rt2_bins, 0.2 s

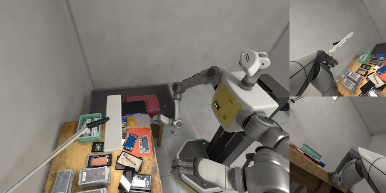R 531 -223 10, 81 -30 -50, 47 -17 87, 0, tips 17 42 133, 18 58 134, 7 47 72, -11 44 64. L 513 401 545, 33 -18 -93, -82 43 -38, 104, tips 9 10 133, 25 -112 135, 6 -113 135, -11 -113 131. Camera 701 577 1124, -9 -71 -70, -99 13 0

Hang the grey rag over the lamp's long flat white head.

0 128 128 129 128 128 128 255 128 129 128 128 128 128 128 128 127 128 128 127 128 128 128 128 128 128 0 128 128 128 128 128 128 128 128 128 128 128 128
